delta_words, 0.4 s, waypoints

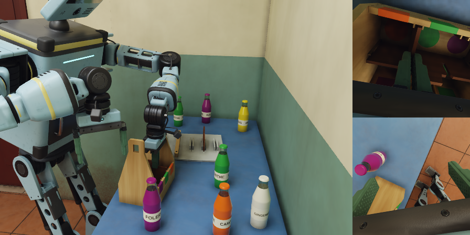R -201 403 771, 5 99 -11, -91 0 -42, 110. L -74 602 1075, -1 100 0, -27 0 -96, 4. Base. Camera 697, 0 35 94, 100 -1 0

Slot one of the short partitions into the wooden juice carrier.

R right 0 L down 2 open 31 B500500500
